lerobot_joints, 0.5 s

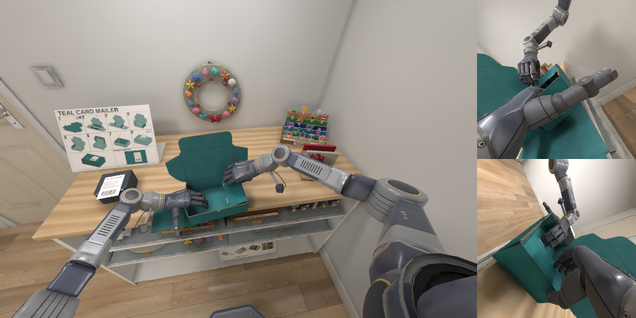R joints 41 72 -93 74 121 -47 -97, 566 -71 889, 41 27 -87, -20 96 20, 43, tips 14 17 124, 20 77 125, 4 74 124, -12 75 122, -28 78 109. L joints 48 44 -73 65 108 -70 -91, 505 103 813, 9 -46 -88, -7 88 -47, 60, tips 123 -19 41, 22 -95 125, 10 -94 125, -13 -91 122, -31 -87 110. Torso joints 562. Base. Camera 113 -14 1430, 74 -11 -67, -15 -99 0
{"right_j1.pos": 41.5, "right_j2.pos": 71.7, "right_j3.pos": -92.8, "right_j4.pos": 73.5, "right_j5.pos": 121.0, "right_j6.pos": -47.3, "right_j7.pos": -97.3, "right_grip.pos": 45, "right_thumb_x.pos": 14.0, "right_thumb_y.pos": 17.3, "right_thumb_z.pos": 124.0, "right_index_x.pos": 20.4, "right_index_y.pos": 77.0, "right_index_z.pos": 124.8, "right_middle_x.pos": 3.7, "right_middle_y.pos": 74.2, "right_middle_z.pos": 124.4, "right_ring_x.pos": -12.1, "right_ring_y.pos": 75.4, "right_ring_z.pos": 121.9, "right_little_x.pos": -27.8, "right_little_y.pos": 77.7, "right_little_z.pos": 108.8, "left_j1.pos": 48.5, "left_j2.pos": 44.5, "left_j3.pos": -72.9, "left_j4.pos": 64.9, "left_j5.pos": 108.1, "left_j6.pos": -69.6, "left_j7.pos": -90.8, "left_grip.pos": 63, "left_thumb_x.pos": 123.3, "left_thumb_y.pos": -19.0, "left_thumb_z.pos": 41.2, "left_index_x.pos": 21.6, "left_index_y.pos": -94.7, "left_index_z.pos": 125.2, "left_middle_x.pos": 9.7, "left_middle_y.pos": -94.2, "left_middle_z.pos": 125.3, "left_ring_x.pos": -12.7, "left_ring_y.pos": -91.1, "left_ring_z.pos": 121.8, "left_little_x.pos": -31.1, "left_little_y.pos": -87.4, "left_little_z.pos": 109.6, "t1.pos": 561.7, "forward.pos": 0.0, "left.pos": 0.0, "turn_left.pos": 0.0}

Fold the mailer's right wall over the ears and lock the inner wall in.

{"right_j1.pos": 41.4, "right_j2.pos": 73.6, "right_j3.pos": -100.0, "right_j4.pos": 78.3, "right_j5.pos": 113.4, "right_j6.pos": -36.7, "right_j7.pos": -91.3, "right_grip.pos": 0, "right_thumb_x.pos": 19.0, "right_thumb_y.pos": 59.8, "right_thumb_z.pos": 107.9, "right_index_x.pos": 20.4, "right_index_y.pos": 58.7, "right_index_z.pos": 120.7, "right_middle_x.pos": 4.8, "right_middle_y.pos": 66.7, "right_middle_z.pos": 122.0, "right_ring_x.pos": -12.2, "right_ring_y.pos": 75.1, "right_ring_z.pos": 121.9, "right_little_x.pos": -27.7, "right_little_y.pos": 77.6, "right_little_z.pos": 108.9, "left_j1.pos": 47.0, "left_j2.pos": 44.9, "left_j3.pos": -73.2, "left_j4.pos": 63.0, "left_j5.pos": 107.6, "left_j6.pos": -69.5, "left_j7.pos": -90.6, "left_grip.pos": 59, "left_thumb_x.pos": 123.5, "left_thumb_y.pos": -19.0, "left_thumb_z.pos": 41.3, "left_index_x.pos": 21.1, "left_index_y.pos": -95.1, "left_index_z.pos": 125.0, "left_middle_x.pos": 10.6, "left_middle_y.pos": -86.9, "left_middle_z.pos": 126.4, "left_ring_x.pos": -12.0, "left_ring_y.pos": -91.0, "left_ring_z.pos": 121.5, "left_little_x.pos": -31.2, "left_little_y.pos": -88.8, "left_little_z.pos": 109.1, "t1.pos": 561.0, "forward.pos": 0.0, "left.pos": -0.1, "turn_left.pos": 0.0}
